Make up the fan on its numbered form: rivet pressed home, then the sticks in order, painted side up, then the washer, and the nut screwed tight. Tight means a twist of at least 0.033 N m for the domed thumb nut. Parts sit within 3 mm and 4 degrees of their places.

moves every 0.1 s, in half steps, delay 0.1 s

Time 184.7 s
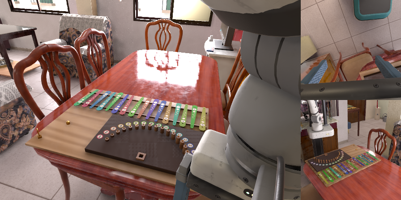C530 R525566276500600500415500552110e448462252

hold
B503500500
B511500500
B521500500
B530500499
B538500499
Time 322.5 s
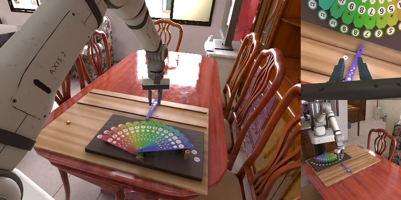C530 R509610423501600498400501498028e476498353

R489528563503550500500
R494520536503530500500
R497512517502514499500
hold
hold
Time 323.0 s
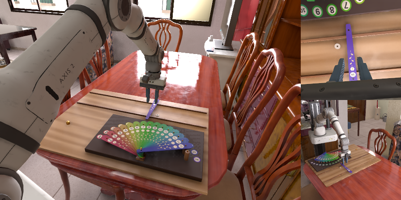C530 R507616435500600500405500530028e476510362

hold
hold
hold
R500516500
R500532500
R500540500
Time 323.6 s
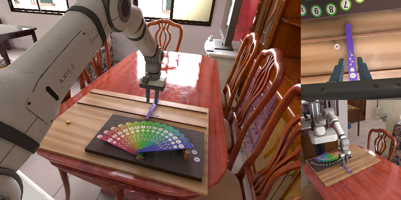C530 R507618435500600500405500530028e476510362

R502540499
R500530497
R500520500
R500512500
R500508500500500500486
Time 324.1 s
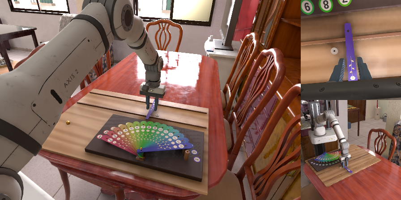C530 R507626435500600500405500530028e477515364

hold
hold
hold
hold
hold
R499496498500500500495
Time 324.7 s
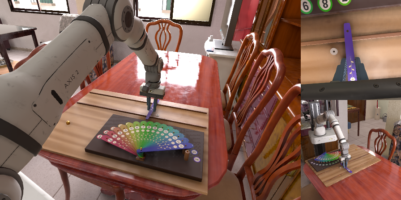C530 R507627435500600500405500530019e477516365

R499486498
R499470498
R501446487500506500500
R502430469500516500500
R507428438501530502500
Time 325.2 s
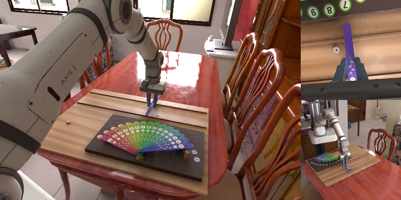C530 R507618433501600500406500533019e476511363

R509440411500542500500
R511462390498552501500
R509482381498556501500
R511496377498558501500
R511500377500558500500
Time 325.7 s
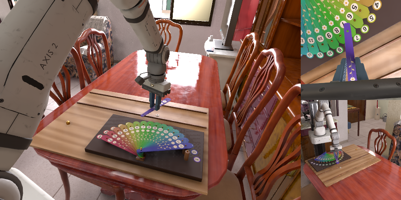C530 R510608403500600501433499574019e476487343

R511500377500558500500
R511500377497560500500
R511504377497560500500
R511508380500556500500
R508512397500548500500
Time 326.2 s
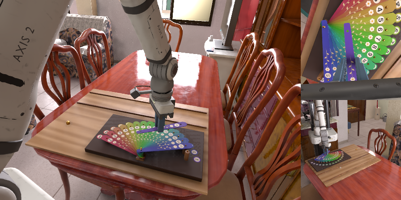C530 R512608374500600501477499597019e477478329

R507514418498540501500
R505512449497524500500
R503506473499512498500
R500502490
hold
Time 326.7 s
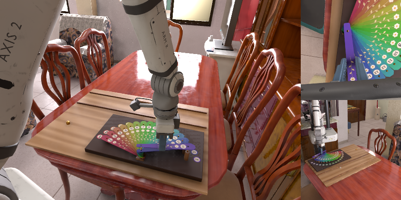C530 R513611357501600500503500600019e479474321

hold
hold
R500500500
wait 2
R500504500500502497500
R500506500501502494500
R500510500
R499514498499500498500
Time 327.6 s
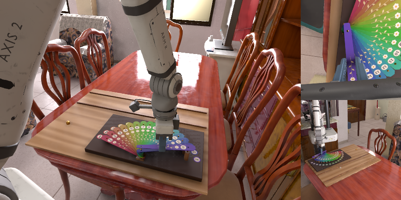C530 R513612358503600501503499600019e479474322

R500516500
R500514500
hold
hold
hold
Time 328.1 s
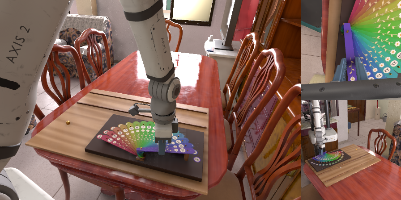C530 R513615358503600500503500600019e481476324

R500502500500500500510
R500502500500500500508
hold
hold
R500492500
R501478502
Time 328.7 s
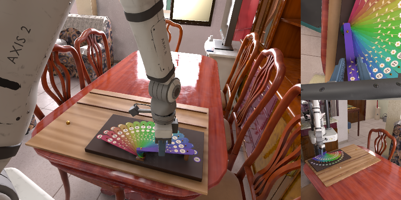C530 R513615358503600500503500600027e481476324

R501470514500492500500
R500468537500480500500
R499476566500468500500
R500488594500454500500
R500498612500444503500
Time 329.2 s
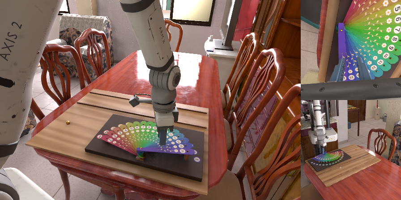C530 R513609365503600501490500599027e477475324

R500500622500438503500
R499500623501438502500
R499500623500438500500
R501504623500438500500
R501508623500438503500
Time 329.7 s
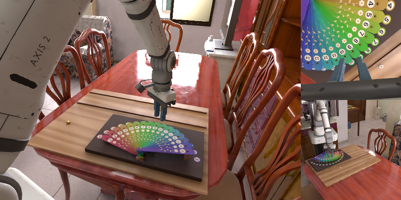C530 R514608401501600501434500575027e478489344

R500518612500444503500
R499534593500452500500
R500538567502466499500
R500530537502480499500
R501518514
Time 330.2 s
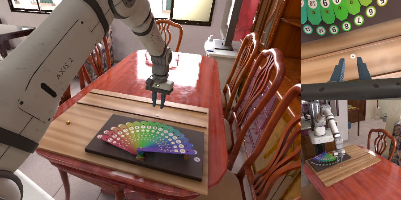C530 R514616426500600500408500540027e480505357

hold
hold
R500498500
hold
R500508500500498500500
R500526500
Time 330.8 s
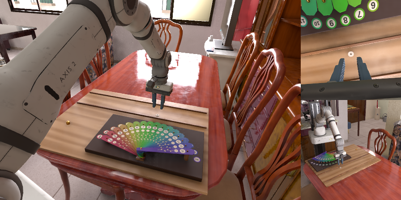C530 R514617427501600500408500539027e480506358

R500538500
R500540500
R500534497
R502524499
R499516498
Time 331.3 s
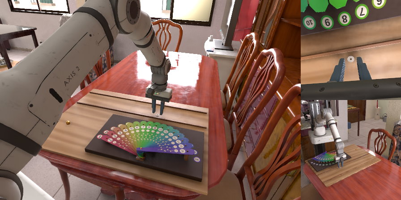C530 R514626427500600500407500538027e481511360

R499510498
R500506500500500500486
hold
hold
hold
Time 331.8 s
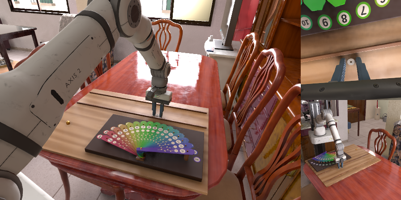C530 R514628426500600500407500538019e481513361

hold
hold
R500494500500500500497
R500482500
R499460496
R496438491
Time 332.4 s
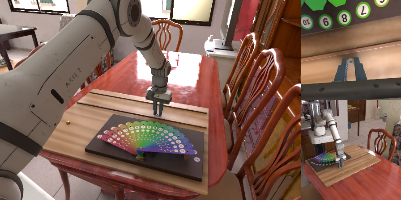C530 R514627427500600500407500538015e481512361

R492428476
R487430452
R481446424
R476470401
R473488389
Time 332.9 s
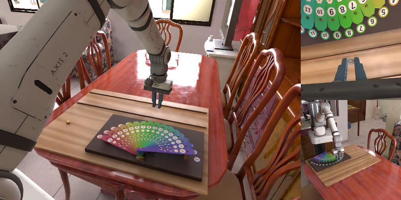C530 R511610416500600501407500538015e477495351

R472496384
R471498383
R471500383
R471500383
R472500384
